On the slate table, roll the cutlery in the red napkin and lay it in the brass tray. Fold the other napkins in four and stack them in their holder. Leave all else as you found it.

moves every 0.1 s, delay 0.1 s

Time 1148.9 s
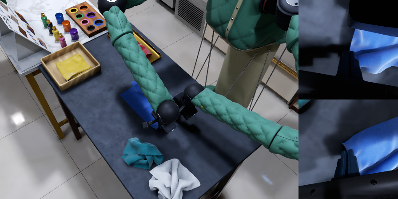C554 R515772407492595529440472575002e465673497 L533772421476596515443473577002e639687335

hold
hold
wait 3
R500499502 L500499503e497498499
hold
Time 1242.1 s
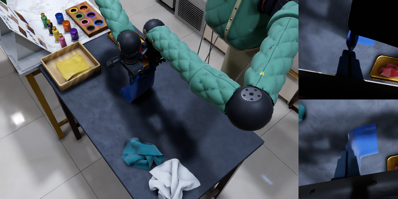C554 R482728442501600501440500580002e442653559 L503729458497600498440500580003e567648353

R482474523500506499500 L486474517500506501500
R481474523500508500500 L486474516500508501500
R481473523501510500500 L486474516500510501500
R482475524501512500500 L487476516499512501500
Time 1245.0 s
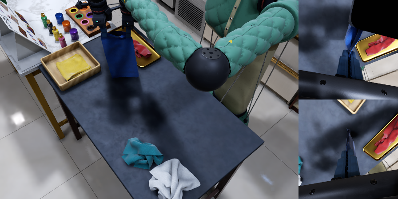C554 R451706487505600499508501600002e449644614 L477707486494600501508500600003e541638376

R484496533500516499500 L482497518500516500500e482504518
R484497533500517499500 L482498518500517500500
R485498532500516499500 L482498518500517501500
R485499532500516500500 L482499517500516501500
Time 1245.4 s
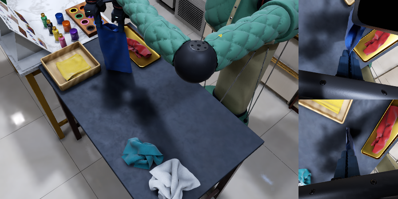C554 R444705502506600497531501595002e454645628 L468706494494600502531500595002e534639383

R484498531500516500500 L481498517500516501500
R484497530501516499500 L480497517500516501500
R485498529501516499500 L479498517500515501500
R485499527500515500500e511502519 L479499516499514501500e483506523
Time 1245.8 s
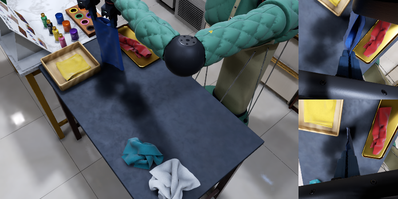C554 R437705515506600496552500585002e460647640 L459706501494600503552500585002e528641391

R485499525499514501500 L478500515499514501500e483504525
R485498524499514502500 L477499515498514502500
R485500524499514502500 L476500513498514503500
R484500522498513502500 L476500512498513503500
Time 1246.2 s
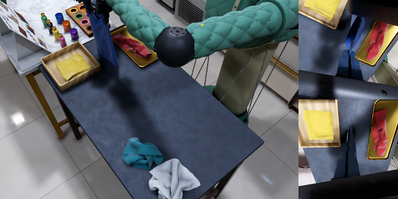C554 R429705527503600493570503571002e466648649 L448707508493600502570504571002e522641400

R486500519498512503500 L478500511499512502500
R488500516498510503500 L480500510498510502500
R492500511499507502500 L487500507499507502500
R496499506499504501500 L493499503499504502500
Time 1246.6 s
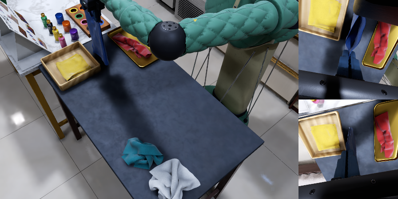C554 R424706533500600491578506562002e470650655 L440707512491600501578506562002e518643407

L498498500500502501500
R501497500500501500500
L501498500
hold
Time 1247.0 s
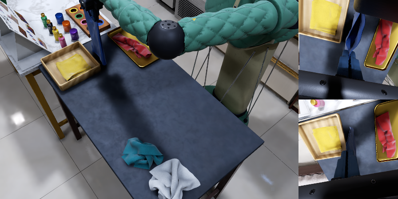C554 R423706533499600490580506560002e471650656 L439707512490600501579507561002e518643408

hold
hold
hold
hold
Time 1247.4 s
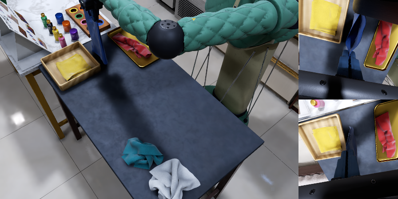C554 R423706533499600490580506560002e471650656 L439707512490600501579507561002e518643408

hold
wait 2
R499499498 L500498498
R496499496499500501500 L497499496499500501500
R492499492 L491499492
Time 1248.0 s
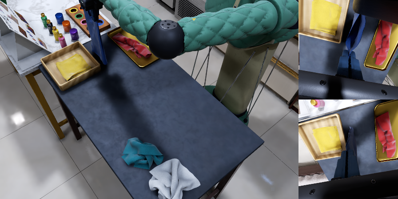C554 R422706533499600490580507560002e470650655 L439707512490600501579507561002e518643408

R488499489499500502500 L487500490499501502500e496503507
R483501486499500503500 L483501486499500502500e497501506
R480503484498500503500 L481503484498500503500e496504507
R481505484498500502500 L480504484498500503500
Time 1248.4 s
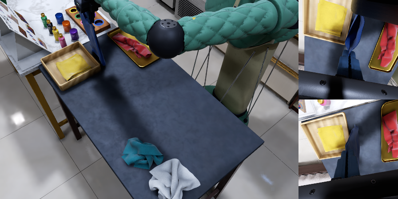C554 R416707528496599489579510560002e466650650 L432708507488599499579510561002e518642408

R481506484498501502500e487501481 L481507485498500503500
R482509485498501503500e488501482 L482509485
R484511486498500503500e489502483 L484512486498500502500
R484514487 L484514486498500503500
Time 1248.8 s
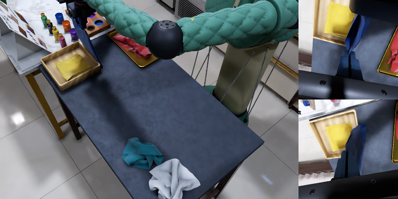C554 R407711522494599486579514559002e462650644 L423712501485599497579513560002e517644409

R484514486499500502500 L485514487
R484513486499500503500 L484513486499500502500
R484512486498500503500 L484513486499500502500
R485511486498500502500 L484511486498500503500e494510511
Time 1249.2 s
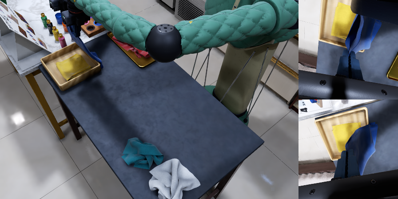C554 R400718516491598484579517559002e459652638 L416719495483598495578517560002e516649410

R484510487498501502500 L484510486498500503500
R485509487499500503500 L484509487498500503500
R484509486498500503500 L485510487
R484509485498500503500e489505478 L485509486498500502500
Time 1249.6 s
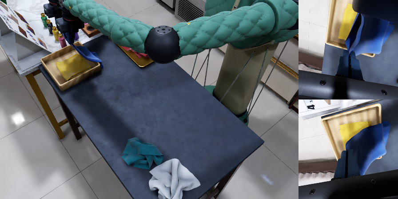C554 R393723510488598482578520559002e455654633 L408724489479598493578521560002e515651411

R484508486e489504477 L484508485498500503500
R484506487498500503500e490504478 L484506487498500503500
R486506487498501503500 L485506487498500503500
R485503488498501503500 L486504488498500503500
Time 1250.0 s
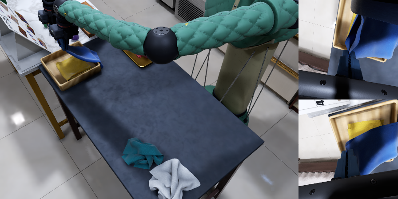C554 R385727505485597480578524558002e453655627 L401728484477597490577524559002e514654413

R486503488498500503500 L486503487498500503500
R486504488498500503500 L486504488498500503500e494510514
R487504488498500503500e492508480 L486503488498500503500e493508516
R488502489498500503500 L488502489498500503500
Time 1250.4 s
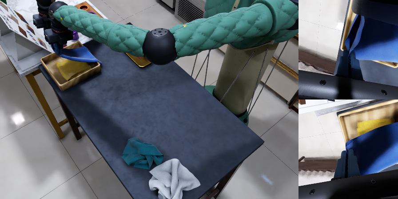C554 R378729500482596477577528557002e450655621 L394730479473596488576529558002e513654415

R490503490498500502500 L490503491499500503500
R492498492498500502500 L493499493499500502500
R497499496 L497499495
R499498499 L500498498499500501500
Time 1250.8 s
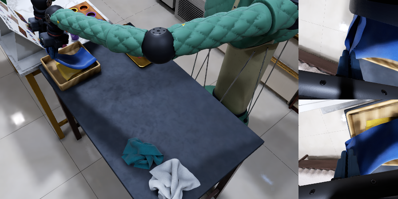C554 R374731496479595475576532557002e449657619 L390732475471595486575532558002e513656416

L501498499
hold
hold
R502498499
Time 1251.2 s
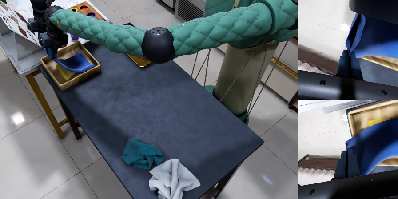C554 R374731496479594475576532557002e449657618 L389732475470594485575533558002e513656416

hold
L503497499
R503497499 L503497498
hold
R502497499
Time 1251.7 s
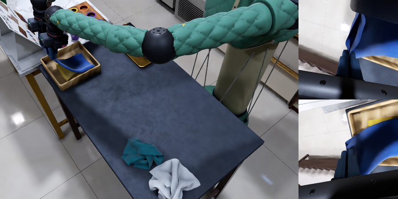C554 R374730496479594475576532557002e449657618 L390732475470594485575533558002e513655416

hold
hold
R500499499 L501498499
R499499497 L499499497
R497501495 L497501495
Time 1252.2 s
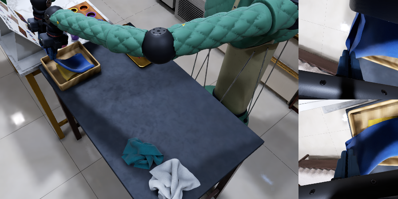C554 R373731495479594475576532557002e449657618 L389732474470594485575533558002e513656416

R497504494 L497504495
R500510497 L500509498501500500500
R504514502501500500500 L504514502
R508516506 L508515505
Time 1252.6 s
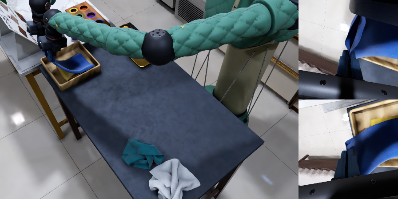C554 R373735494479595475576531557002e448659616 L388736473470595486575532558002e513659416

R511514508 L511512507500500499500e497511510
R515510510500500499500 L515508510
R518505511 L518505512
R519504513 L520504513
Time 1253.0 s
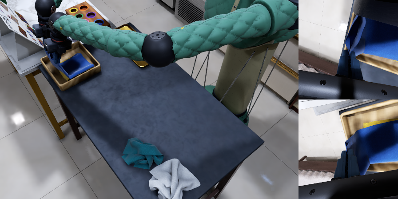C554 R378740498480595476576531557002e450661621 L394741477471595486575531558002e513660415

R519504513e503502508 L519503513
R519505512 L518504513
R518506513 L518506513e498506506
R518507512500500501500 L518506512
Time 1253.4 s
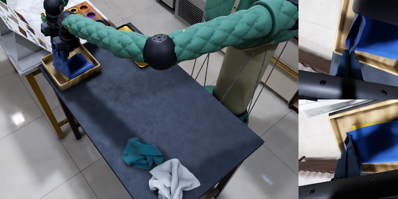C554 R385743504480595476576531557002e453660627 L401744483471595486575531558002e514660413

R518508513 L518506512500500501500
R517509512 L518508512
R516509511499500501500 L516508511499500501500
R516511510 L515509510
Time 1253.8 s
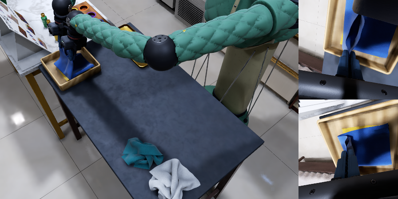C554 R392747509479594475576532557002e456662634 L408747488470594486575532558002e515661412

R515511510499500501500 L514509510499500501500
R513511509 L513510509e497507508
R513512509499500501500 L513512508499500501500e497509508
R512513507499500502500 L512512507499500502500e496512509
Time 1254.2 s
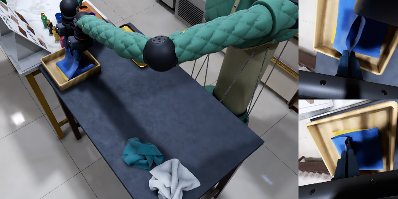C554 R397753513478594474576534556002e459664639 L413752492469594485574534558002e515662413

R511513508 L511512507499500502500
R511512506499500501500 L510512506
R510513506499500501500 L509513505499500501500
R508512505499500502500 L508511505499500502500
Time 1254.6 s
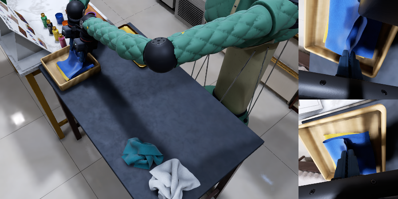C554 R401759516476593473575536556002e461666642 L417758494467593483573536557002e514665413

R507511504 L507510505499500502500
R507510504499500501500 L507510504499500501500
R506509503499500501500 L506508503499500501500
R504506502 L504506502499500501500
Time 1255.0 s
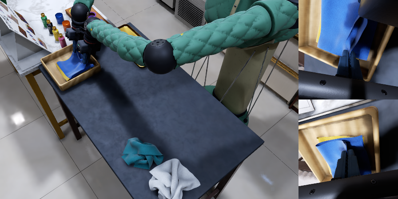C554 R403765518474592471574538555002e462668643 L419763496466592482573538557002e514667414

R503503501499500501500 L503503501
hold
hold
hold
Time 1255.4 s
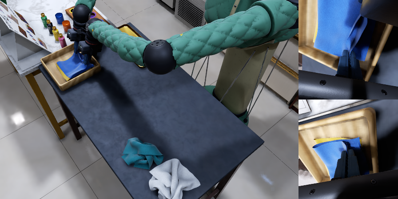C554 R404766518474592471574539555002e462669644 L419764497465592482573539557002e514668415

hold
hold
R501499500
hold
R501498500
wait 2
R502499500 L502499500
R502500500 L502500500500500501500
